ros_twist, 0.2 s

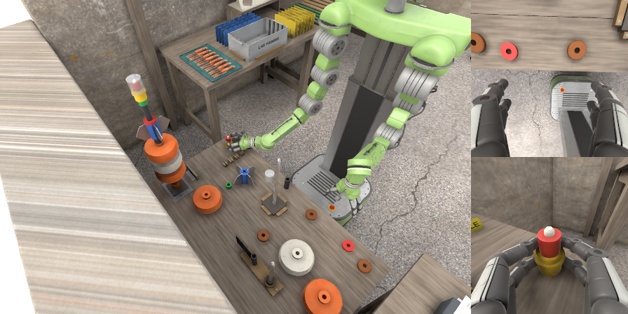R 487 -474 39, 48 -82 -30, -86 -50 -1, 24, tips 18 -20 146, 18 21 146, -18 26 146, -18 -25 146. L 389 243 158, 0 0 -100, 0 -100 0, 126, tips 18 74 147, 18 -74 147, -18 -74 147, -18 74 147. Base. Camera 1093 457 1235, -36 -52 -77, -78 62 -6

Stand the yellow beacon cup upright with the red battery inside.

right_twist: {linear: {x: 0.000, y: 0.000, z: 0.000}, angular: {x: 0.00, y: 0.00, z: 0.00}}
right_gripper: {position: 0.011}
right_thumb: {thumb_x: 0.000, thumb_y: -0.080, thumb_z: 0.035}
right_index: {index_x: 0.000, index_y: 0.117, index_z: 0.056}
right_middle: {middle_x: 0.000, middle_y: 0.130, middle_z: 0.057}
right_ring: {ring_x: 0.000, ring_y: -0.129, ring_z: 0.054}
left_twist: {linear: {x: 0.000, y: 0.000, z: 0.000}, angular: {x: 0.00, y: 0.00, z: 0.00}}
left_gripper: {position: 0.126}
left_thumb: {thumb_x: 0.000, thumb_y: 0.000, thumb_z: 0.000}
left_index: {index_x: 0.000, index_y: 0.000, index_z: 0.000}
left_middle: {middle_x: 0.000, middle_y: 0.000, middle_z: 0.000}
left_ring: {ring_x: 0.000, ring_y: 0.000, ring_z: 0.000}
cmd_vel: {linear: {x: 0.000, y: 0.000}, angular: {z: 0.00}}
